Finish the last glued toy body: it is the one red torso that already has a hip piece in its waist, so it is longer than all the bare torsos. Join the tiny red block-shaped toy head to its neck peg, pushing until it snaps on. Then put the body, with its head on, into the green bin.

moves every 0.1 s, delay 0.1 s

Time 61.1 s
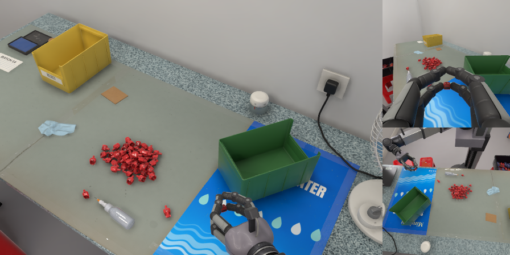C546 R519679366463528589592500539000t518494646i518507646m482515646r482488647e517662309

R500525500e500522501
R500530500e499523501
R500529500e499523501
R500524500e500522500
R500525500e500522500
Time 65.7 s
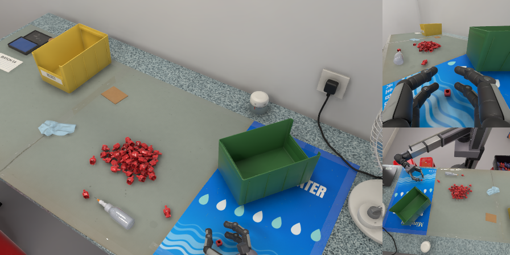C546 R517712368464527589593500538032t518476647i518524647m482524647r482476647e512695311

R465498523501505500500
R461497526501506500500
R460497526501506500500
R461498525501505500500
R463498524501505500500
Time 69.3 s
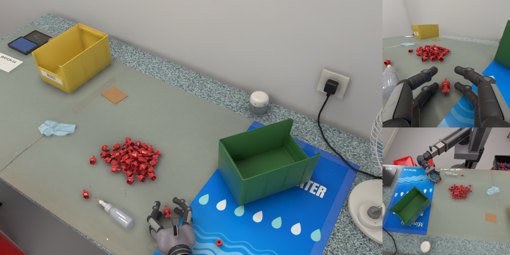C546 R486718389477524594597500524032t518476647i518524647m482524647r482476647e476703324

R500500500e500499500
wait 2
Rm500499500r500499500
Rr500499499
Rt500506500i500495500m500495500r500505500
Rm500495500
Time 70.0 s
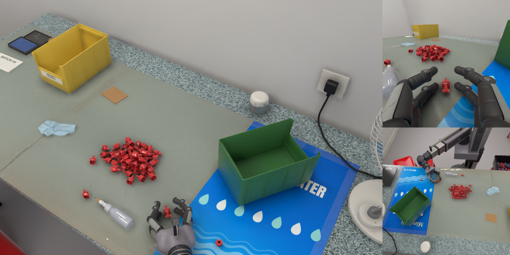C546 R486718389477524594597500524030t518477647i518523647m482524647r482477647e476703324

R500500500t500506500i500495500m500494500r500505500
Rt500506500i500495500m500494500r500506500
Rt500506500i500495500m500494500r500506500
Rt500506500i500495500m500494500r500506500
Rt500506500i500495500m500493500r500506500
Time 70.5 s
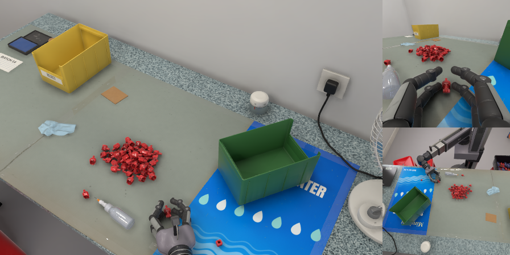C546 R486718389477524594597500524012t518487647i518516647m482517647r482484647e476703324

Rt500506499i500495500m500496499r500502499
Rt500506500i500495500m500498499
Rt500505500i500494500
Rt500503500i500494500
Ri500494500
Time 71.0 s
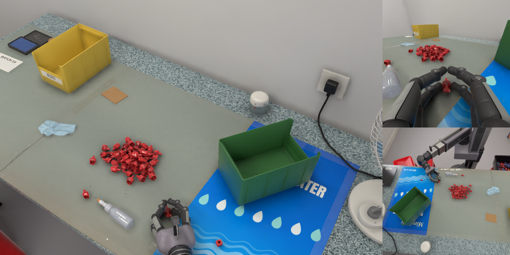C546 R486718389477524594597500524000t518495647i518509647m482516647r482484647e476703324

Rt500507497i500491496m500489496r500510497
Rt500505498i500495497m500492497r500507498
hold
Rr500506498
hold
Rt500486499i500508499m500484493r500515495
Rm500483493r500517493
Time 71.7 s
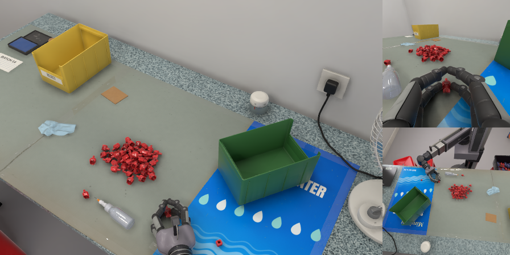C546 R486718389477524594597500524000t518496647i518508647m482515647r482485647e476703324

Rt500485500i500509500
Rt500484501i500512501
Ri500512501
Rt500492500i500512500
hold
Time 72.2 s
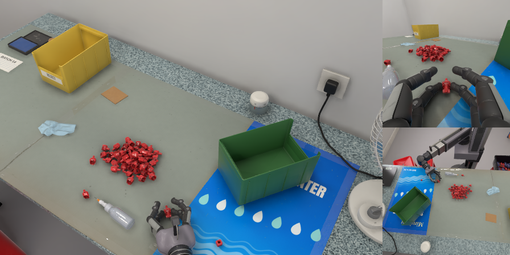C546 R486718389477524594597501524036t518472647i518524647m482515646r482485647e476703324

hold
hold
hold
R500499500
R500496500e500496500
R500491500e500490500
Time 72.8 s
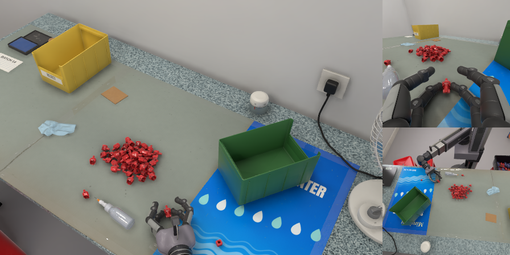C546 R486717389477524594597501524043t518471647i518529646m482515646r482485647e476703324

R500485500e500485500
R500480500e500481500
R500475500e500478500
R500471500e500477499
R500473500e500478499
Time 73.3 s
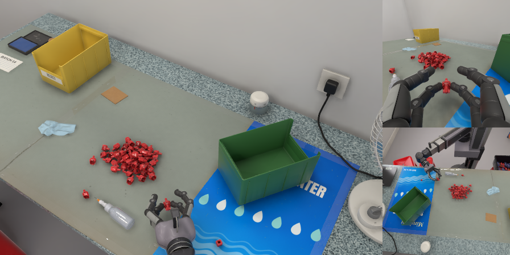C546 R486706389477523595597501524043t518471647i518529646m482515646r482485647e476692324

R500475500e500478500
R500474500e500478500
R500474500e500478500
R500476500e500478500
R500476500e500478500
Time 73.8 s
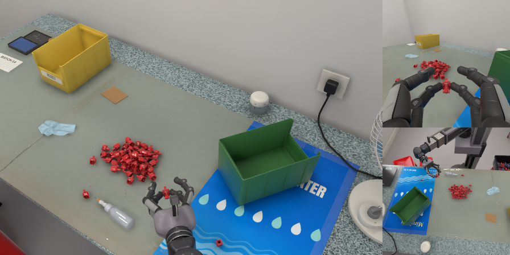C546 R486693389477522595597501524043t518471647i518529646m482515646r482485647e476679324

R500475500e500478500
R500475500e500478500
R500474500e500478500
R500474500e500478500
R500475500e500478500
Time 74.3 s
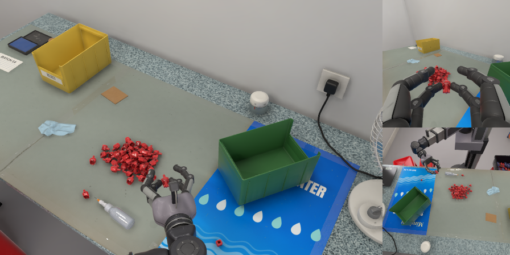C546 R486682389477522595597501524043t518471647i518529646m482515646r482485647e476670324

R500475500e500478500
R500476500e500478500
R500476500e500478500
R500479500e500478500
R500483500e500479501
